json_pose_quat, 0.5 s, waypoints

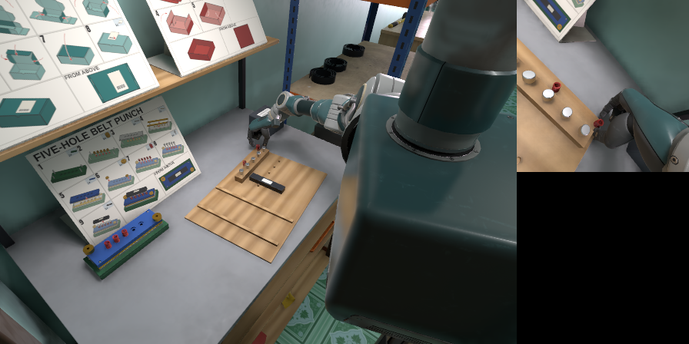R 408 -675 29, 0 0 -100, 100 -2 0, 13, tips 15 27 124, 15 67 126, 7 43 74, -10 40 66, -22 39 60. Base. Camera 141 264 736, 20 -73 -66, -96 -29 3
{"arm": {"position": [0.408, -0.675, 0.029], "rotation": [0.002, -0.713, -0.701, -0.001], "gripper": 0.013, "thumb": [0.015, 0.027, 0.124], "index": [0.015, 0.067, 0.126], "middle": [0.007, 0.043, 0.074], "ring": [-0.010, 0.040, 0.066], "little": [-0.022, 0.039, 0.060]}, "base": [0.000, 0.000, 0.000]}

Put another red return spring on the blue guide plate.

{"arm": {"gripper": 0.000, "thumb": [0.015, 0.035, 0.124], "index": [0.016, 0.056, 0.126]}}
